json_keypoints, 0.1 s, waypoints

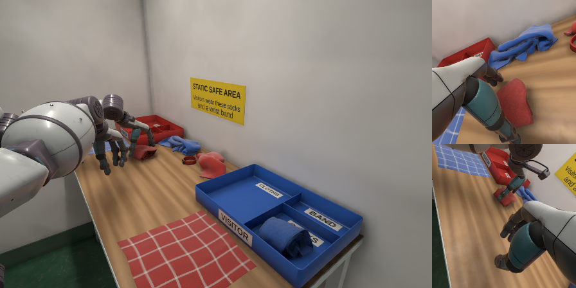R 512 -54 101, 0 1 -100, 70 71 1, 42, tips 21 26 153, 30 89 155, 6 89 155. L 694 189 43, 0 0 -100, -88 -48 0, 119, tips 21 14 152, 30 -130 153, 6 -130 155. Base. Camera 382 -884 477, 54 76 -36, 82 -57 1
{"right": {"points": [512.0, -54.5, 220.6, 490.3, -76.1, 100.4, 534.1, -31.7, 100.8], "thumb": [20.9, 26.5, 153.3], "index": [29.6, 89.1, 154.5], "middle": [6.0, 89.4, 154.8]}, "left": {"points": [694.5, 188.4, 163.2, 633.2, 155.3, 43.3, 755.0, 222.1, 43.1], "thumb": [21.2, 13.9, 151.8], "index": [30.1, -130.0, 153.5], "middle": [5.7, -130.3, 154.7]}, "base": [0.0, 0.0, 0.000]}

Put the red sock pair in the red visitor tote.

{"right": {"points": [512.0, -54.7, 221.1, 490.3, -76.3, 101.0, 534.2, -31.8, 101.3], "thumb": [20.9, 26.4, 153.2], "index": [29.6, 89.7, 154.5], "middle": [6.0, 87.9, 153.9]}, "left": {"points": [697.1, 190.0, 160.7, 634.1, 156.2, 41.9, 755.9, 223.0, 39.5], "thumb": [21.3, 13.7, 152.1], "index": [30.0, -129.9, 153.5], "middle": [5.8, -130.6, 154.7]}, "base": [0.2, 0.1, 0.000]}
